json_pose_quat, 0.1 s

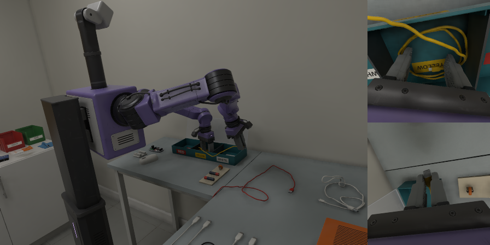R 560 -289 117, 31 -5 -95, -94 -14 -30, 14. L 584 -24 17, 0 0 -100, 14 99 0, 61. Base. Camera -336 -1012 573, 60 76 -26, 76 -64 -12
{"right": {"position": [0.560, -0.289, 0.117], "rotation": [0.084, -0.744, 0.649, -0.134], "gripper": 0.014}, "left": {"position": [0.584, -0.024, 0.017], "rotation": [0.001, -0.072, -0.997, 0.000], "gripper": 0.061}, "base": [0.000, 0.000, 0.000]}

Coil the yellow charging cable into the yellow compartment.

{"right": {"position": [0.558, -0.279, 0.119], "rotation": [0.085, -0.747, 0.646, -0.133], "gripper": 0.000}, "left": {"position": [0.583, -0.025, 0.019], "rotation": [0.001, 0.025, -1.000, 0.000], "gripper": 0.030}}
